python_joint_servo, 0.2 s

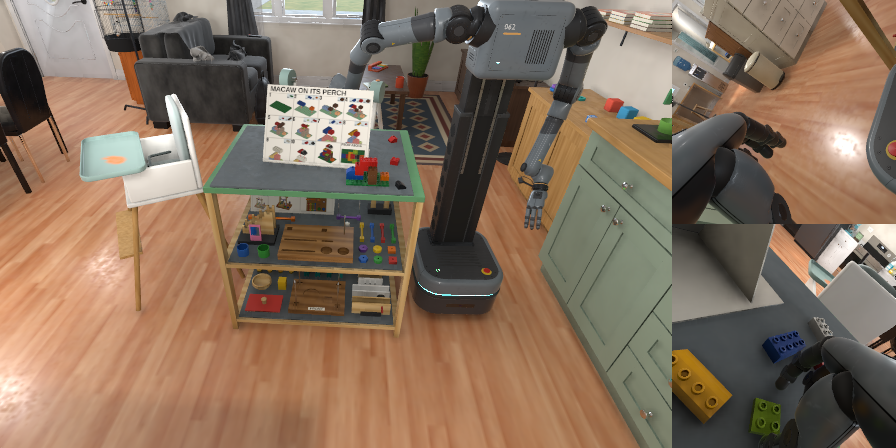R joints -15 83 -115 75 129 54 51, -179 -714 830, 0 1 -100, 26 -97 -1, 30, tips 17 15 124, 26 79 126, 6 44 74, -13 40 66. L joints -28 23 -46 55 42 30 -40, 112 260 536, 20 14 -97, -85 52 -9, 96, tips 17 13 122, 29 -106 123, 6 -107 125, -18 -107 121. Torso joints 770. Base. Camera 1532 -632 1520, -81 1 -59, -1 100 2
right.servo_j([-0.261, 1.445, -2.000, 1.306, 2.246, 0.940, 0.897])
right.gripper.move(0.030)
right.move_thumb(0.017, 0.015, 0.124)
right.move_index(0.026, 0.079, 0.126)
right.move_middle(0.006, 0.044, 0.074)
right.move_ring(-0.013, 0.040, 0.066)
left.servo_j([-0.490, 0.407, -0.796, 0.964, 0.737, 0.516, -0.706])
left.gripper.move(0.096)
left.move_thumb(0.017, 0.013, 0.122)
left.move_index(0.029, -0.106, 0.123)
left.move_middle(0.006, -0.107, 0.125)
left.move_ring(-0.018, -0.107, 0.121)
torso.move(0.770)
base.move(0.000, 0.000, 0.000)

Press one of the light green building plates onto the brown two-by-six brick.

right.servo_j([-0.264, 1.510, -2.009, 1.373, 2.209, 0.968, 0.893])
right.gripper.move(0.029)
right.move_index(0.026, 0.078, 0.125)
left.servo_j([-0.489, 0.407, -0.797, 0.962, 0.737, 0.517, -0.705])
